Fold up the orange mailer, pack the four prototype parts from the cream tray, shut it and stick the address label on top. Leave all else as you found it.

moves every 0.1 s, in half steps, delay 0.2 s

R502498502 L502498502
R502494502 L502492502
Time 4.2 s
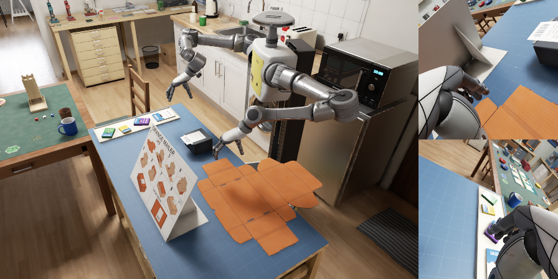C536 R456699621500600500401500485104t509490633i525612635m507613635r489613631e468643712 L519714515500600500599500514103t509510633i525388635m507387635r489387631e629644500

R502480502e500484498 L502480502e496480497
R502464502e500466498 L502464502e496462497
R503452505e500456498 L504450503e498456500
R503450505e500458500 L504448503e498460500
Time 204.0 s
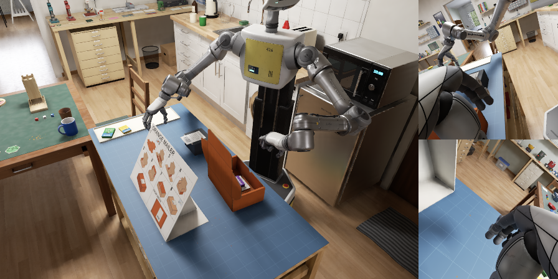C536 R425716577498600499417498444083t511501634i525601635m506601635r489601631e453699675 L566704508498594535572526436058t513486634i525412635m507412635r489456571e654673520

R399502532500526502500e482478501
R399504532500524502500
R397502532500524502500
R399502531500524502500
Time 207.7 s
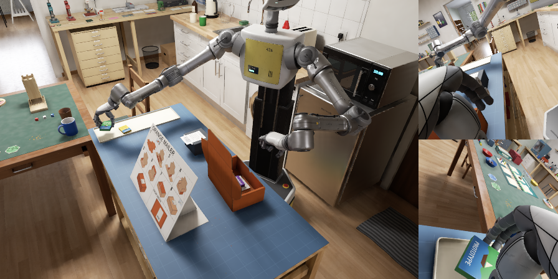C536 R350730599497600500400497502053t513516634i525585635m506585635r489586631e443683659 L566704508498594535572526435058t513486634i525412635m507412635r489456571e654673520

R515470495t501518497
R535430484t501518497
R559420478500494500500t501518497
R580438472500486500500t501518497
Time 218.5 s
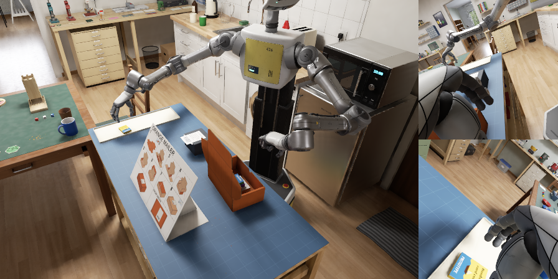C536 R375726609498600498424497435072t511507634i525595635m506595635r489596631e446683699 L566704508498594535572526435058t513486634i525412635m507412635r489456571e654673520

R500554498t500501500i500498500m500498500r500498500
R504532503t501505500i500495500m500495500r500494500
R504512503t501508500i500492500m500492500r500491500
R502500500t502510500i500490500m500490500r500490500
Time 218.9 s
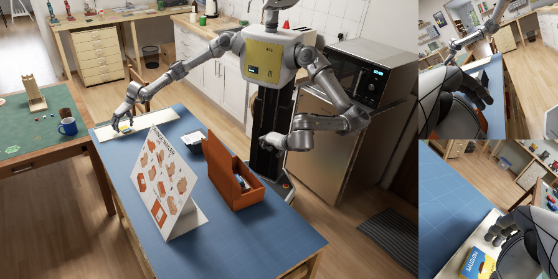C536 R373740607498600498423497436072t511507634i525595635m506595635r489596631e449689694 L566704508498594535572526435058t513486634i525412635m507412635r489456571e654673520

R502500500t502511500i500489500m500489500r500489500
Rt502510500i500489500m500489500r500490500
R500502500t501509500i500495500m500496500r500496500
Rt500502500i500499500m500501500r500496500
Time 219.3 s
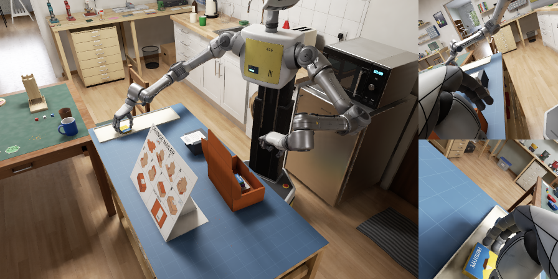C536 R373742607498600498423497436051t513516634i525583636m506583635r489584631e450690694 L566704508498594535572526435058t513486634i525412635m507412635r489456571e654673520

R502498502t501510498i499497499m500500499r499500500
R502488502500500500500t501516497i499493498m500497499r500499500
R502470502t501517497i499491498m500495499
R502444500t501517497i499488498m500493499r500498500e482472507
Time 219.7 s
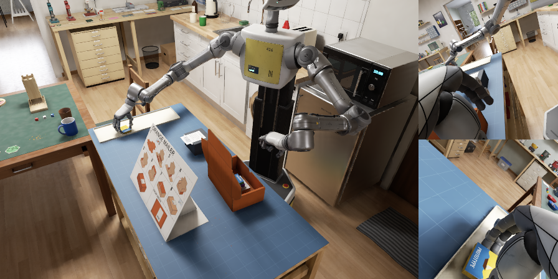C536 R373742607498600498423497436047t513517634i525581636m506581635r489579631e450690694 L566704508498594535572526435058t513486634i525412635m507412635r489456571e654673520

R502432500t501517497
R502450502t501517497r500498500
Rt501517497r500498500
Rt501517497
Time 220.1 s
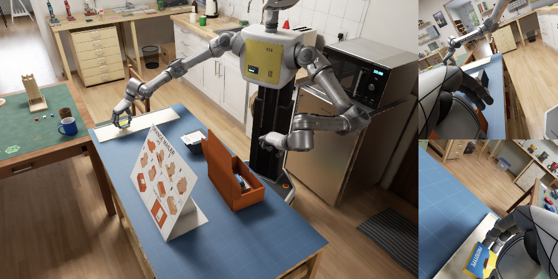C536 R373732607497600498423496436045t513519634i525580635m506580635r489579631e447685696 L566704508498594535572526435058t513486634i525412635m507412635r489456571e654673520

Rt501517497r500497499
Rt501518497
Rt501518497
Rt501518497r500499500
